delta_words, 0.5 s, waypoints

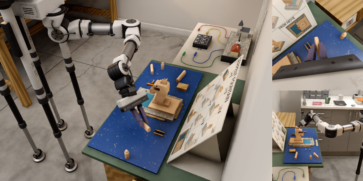R -5 718 633, 40 73 -55, -81 0 -59, 13. Base. Camera 807, -3 66 75, 100 5 0

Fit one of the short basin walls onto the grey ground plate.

R left 10 up 3 away 108 ccw 20 close 1 B500500500
